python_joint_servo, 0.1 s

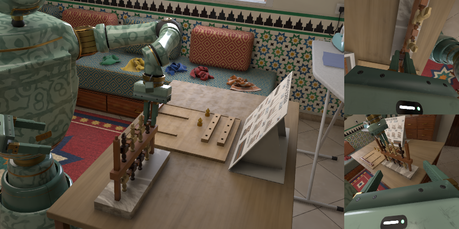R joints 89 76 -82 131 -69 27 -42, 462 -157 264, 36 88 -33, 93 -38 0, 110. L joints 114 51 -98 111 -109 95 -35, 495 187 205, 7 -13 -99, -91 -42 0, 14. Torso joints 280. Base. Camera 1219 -506 752, -60 66 -46, 72 69 6
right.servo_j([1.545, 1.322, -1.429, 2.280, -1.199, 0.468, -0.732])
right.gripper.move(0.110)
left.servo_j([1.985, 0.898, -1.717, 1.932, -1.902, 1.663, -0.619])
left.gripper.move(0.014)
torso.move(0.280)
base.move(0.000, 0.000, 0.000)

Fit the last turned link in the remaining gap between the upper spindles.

right.servo_j([1.545, 1.322, -1.429, 2.280, -1.202, 0.467, -0.731])
left.servo_j([1.985, 0.899, -1.717, 1.937, -1.900, 1.666, -0.620])
left.gripper.move(0.000)
